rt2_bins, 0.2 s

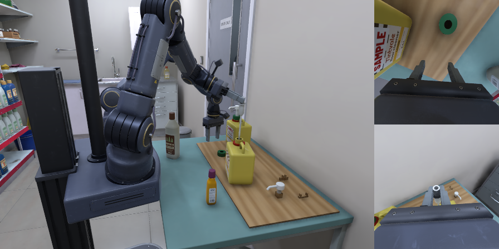R 513 -101 339, 72 -55 -42, -61 -79 0, 16. L 545 168 69, 0 0 -100, -98 -21 0, 58. Base. Camera -13 -802 522, 37 87 -32, 92 -39 0

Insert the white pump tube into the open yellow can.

0 128 127 107 128 128 128 229 128 128 128 128 128 128 120 128 128 128
